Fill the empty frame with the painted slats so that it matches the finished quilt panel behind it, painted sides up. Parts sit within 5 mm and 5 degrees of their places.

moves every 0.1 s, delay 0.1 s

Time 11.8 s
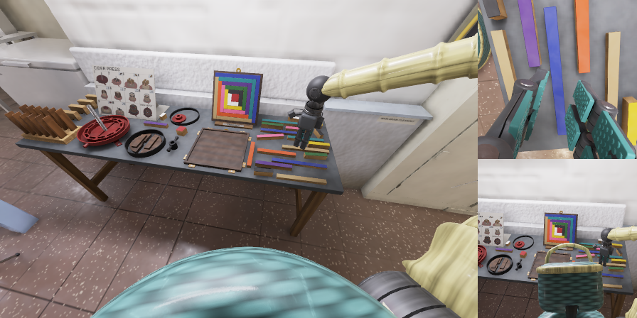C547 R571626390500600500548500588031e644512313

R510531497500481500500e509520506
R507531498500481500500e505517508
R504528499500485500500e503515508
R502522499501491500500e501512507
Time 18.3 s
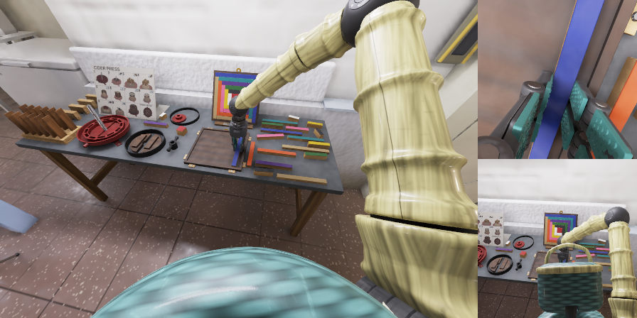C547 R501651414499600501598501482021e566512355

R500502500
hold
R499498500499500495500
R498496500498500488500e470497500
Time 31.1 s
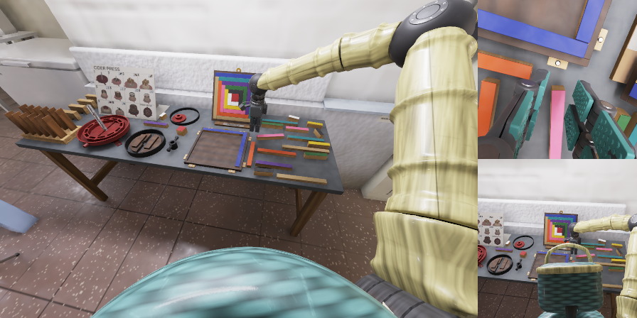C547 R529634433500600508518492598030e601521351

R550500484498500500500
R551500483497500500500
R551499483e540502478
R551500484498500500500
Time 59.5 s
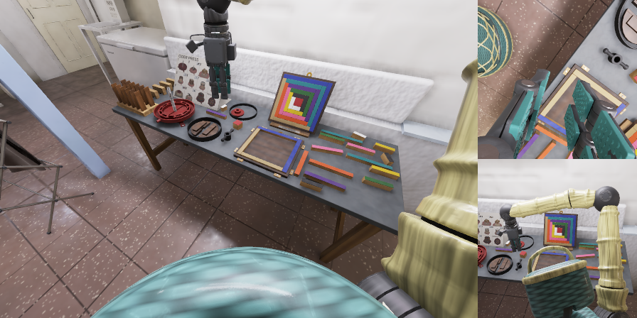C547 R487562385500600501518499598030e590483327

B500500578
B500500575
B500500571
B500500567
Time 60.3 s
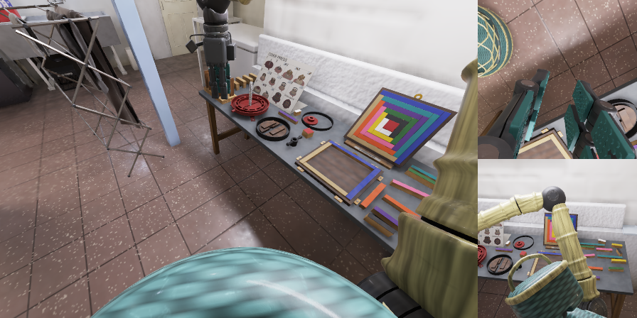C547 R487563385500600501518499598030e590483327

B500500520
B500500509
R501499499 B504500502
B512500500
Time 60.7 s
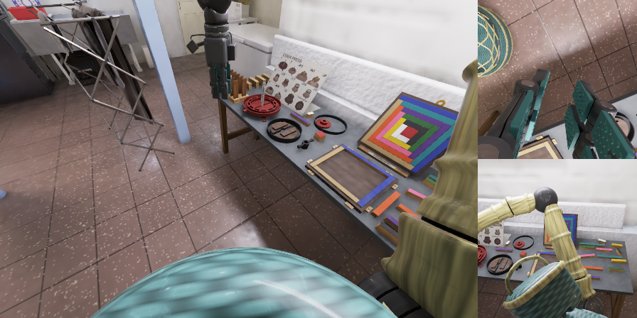C547 R488562385500600501518499598030e590483327

B522500499
R499502503499500500500 B532500499
B540500500
B548500500
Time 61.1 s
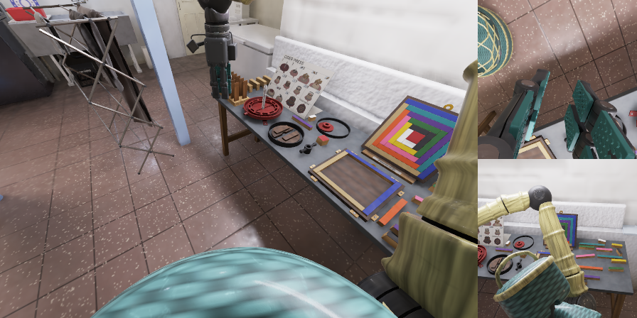C547 R488562385500600500518500598030e590483327

B555500500
B561500500
B565500500
R500501501 B567500500
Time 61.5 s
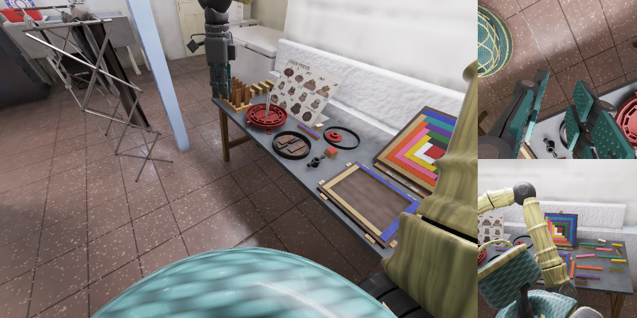C547 R488562385500600500518500598030e591483323

B568500500
B567500500
B565500500
B562500500
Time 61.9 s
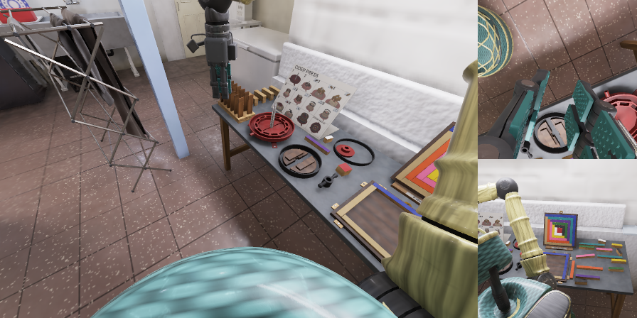C547 R488562385500600500518500598030e590483327

B556500500
B550500500
B542500500
B533500500
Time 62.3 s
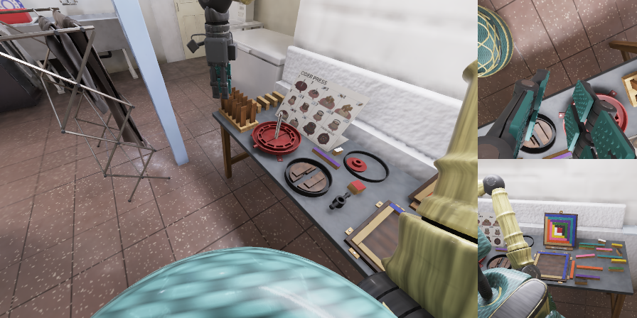C547 R488563385500600500518500598030e590483326

B524500500
B514500500
B505500499
B500500494
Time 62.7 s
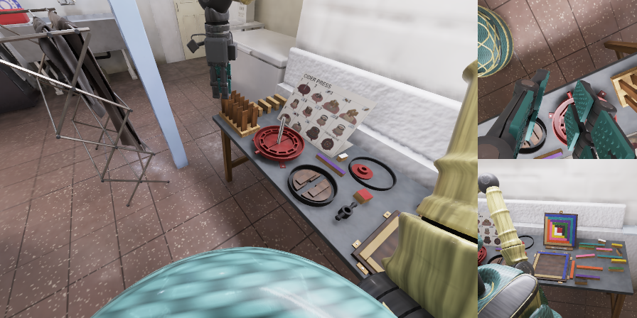C547 R488563385500600500518500598030e590483326

B499500486
B499500476
R501501500 B500500467
R501500499 B500500459
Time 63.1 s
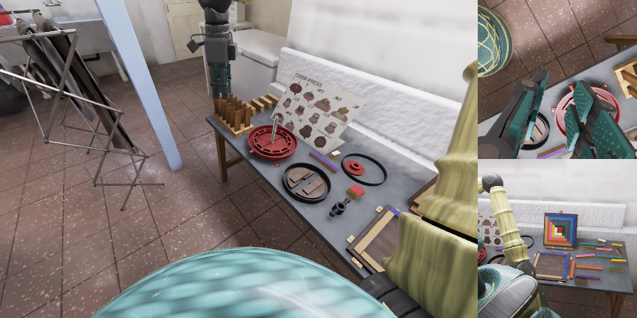C547 R488563385500600500518500598030e590483327

R501499500 B500500452
B499500445
R501500500 B500500438
B500500433
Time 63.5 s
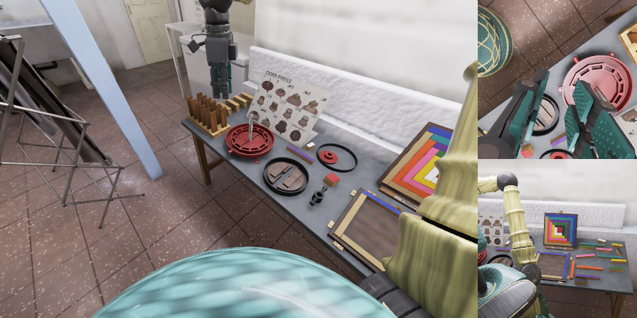C547 R488562385500600500518500598030e591483327

B500500428
B500500424
R500499499 B500500421
B500500419
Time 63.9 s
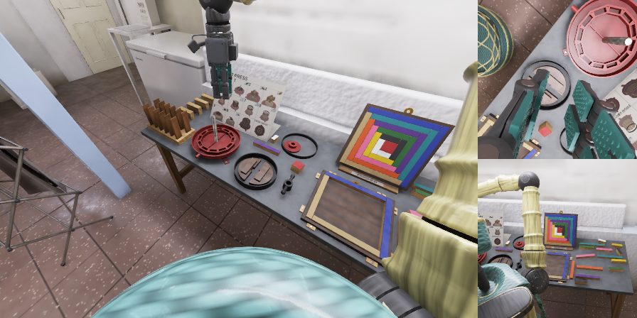C547 R488563385500600500518500598030e591483327

B500500418
R500499499 B500500419
B500500419
B500500421
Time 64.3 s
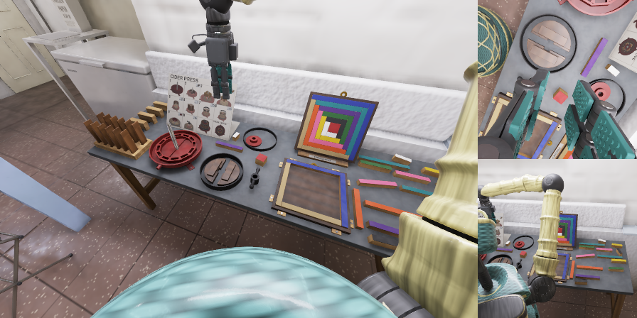C547 R488562385500600500518500598030e591483326

B500500424
B500500427
B500500432
B500500439
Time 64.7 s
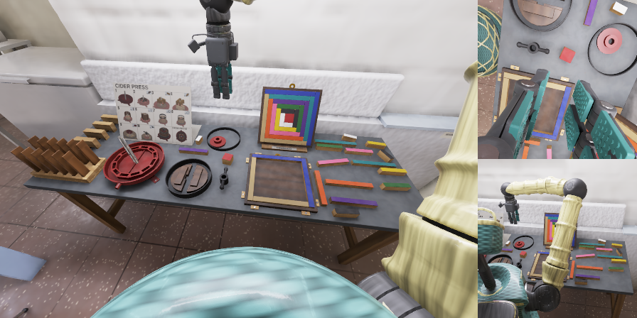C547 R488562385500600500518500598030e591483327

B500500445
R498500500 B500500451
B500500459
B500500467
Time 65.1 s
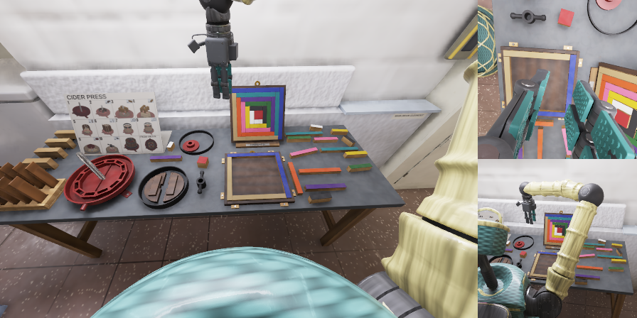C547 R488562385500600500518500598030e590483327

B500500475
B500500484
R498500499 B500500493
hold
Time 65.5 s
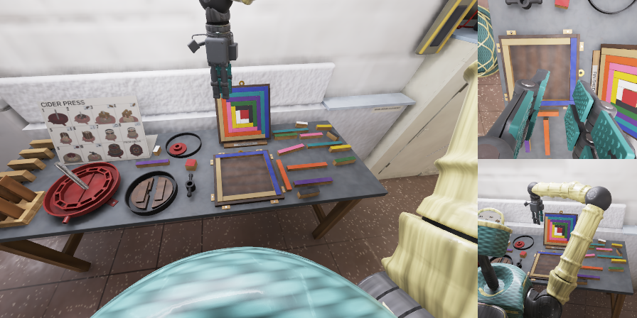C547 R488562385500600500518500598030e590483327

R498500500
hold
hold
hold
R509507507
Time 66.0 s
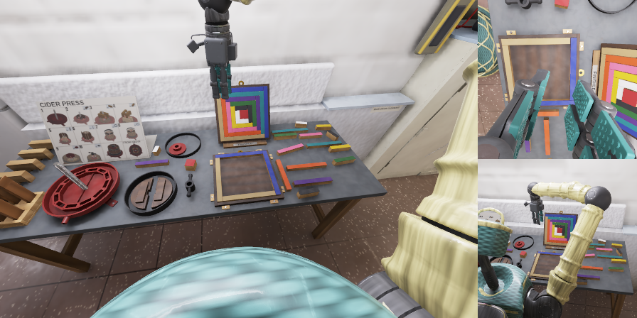C547 R488562385500600500518500598030e590483327

R520514515500499500500
R530521522500498500500
R534524526500497500500e522519509
R536527527500496500500e524522510
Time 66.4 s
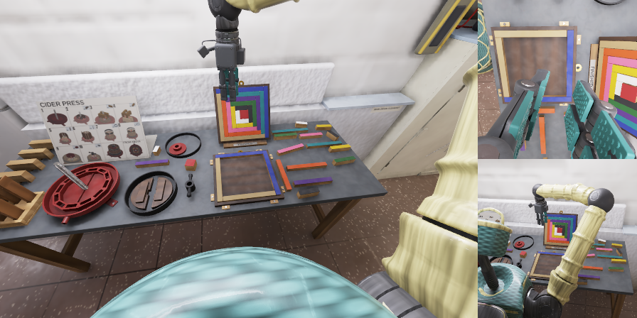C547 R497569392500600500516500599030e597489329

R537527528500496500500e523521509
R537527528501497500500e521520508
R536526528501497500500e519520507
R536526528500496500500e518521507
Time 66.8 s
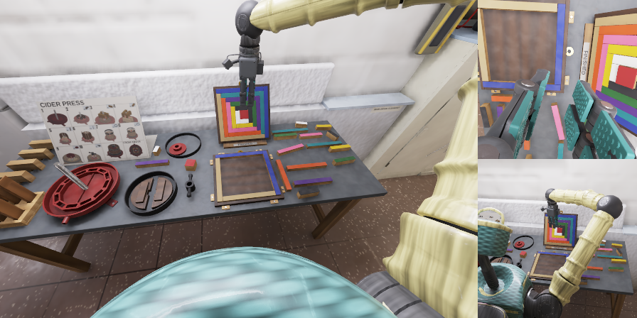C547 R513581404500600500511500599030e607499333

R537526528500496499500e517521507
R537527527501497499500
R536526527501497500500
R536526528501496500500
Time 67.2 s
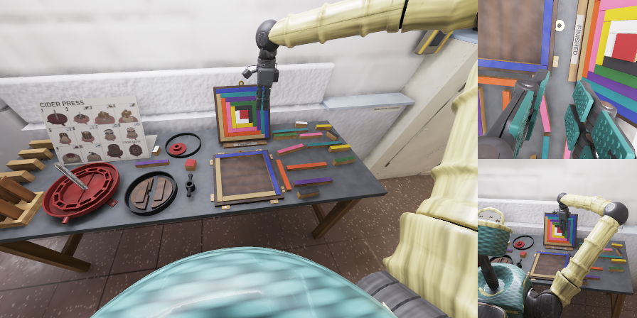C547 R530593417500600500505500600030e614508336

R536527528501496500500e513522507
R536527527500497500500e512524508
R537526527500497499500e511523507
R536526528501497499500
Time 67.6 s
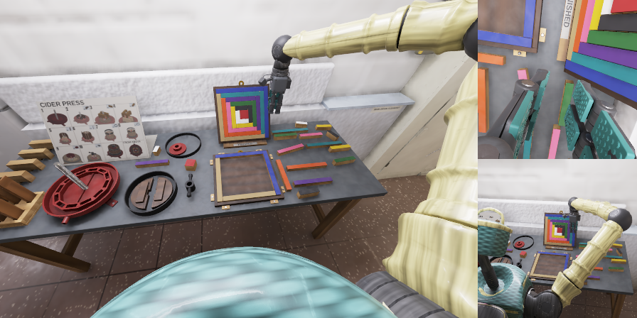C547 R546605429500600500500500600030e619518339

R535527527501496500500
R535529526501496500500
R534531526501497500500
R532533525501497500500e503526511
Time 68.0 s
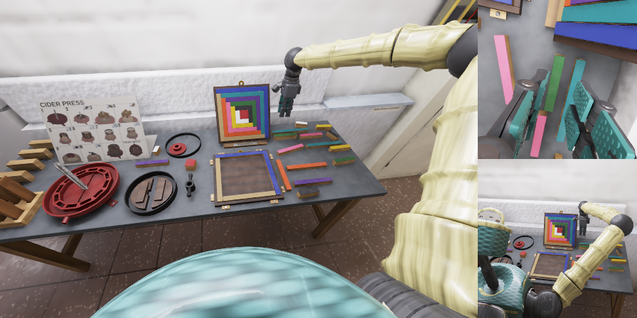C547 R562617441500600500495500600030e621527343

R530536523501496499500e503528510
R526540520501496499500
R520541516501497500500
R511534509501498500500
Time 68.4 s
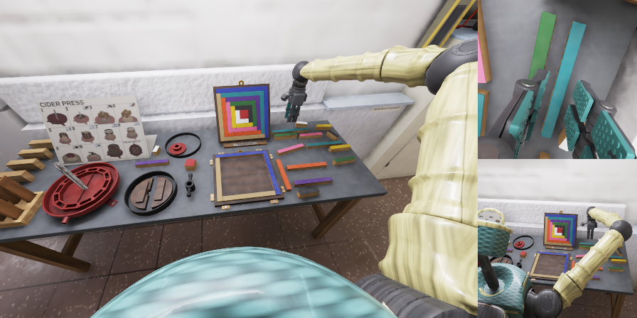C547 R574634451500600500489500599030e621539348

R504525503
R500512500
hold
R499499500
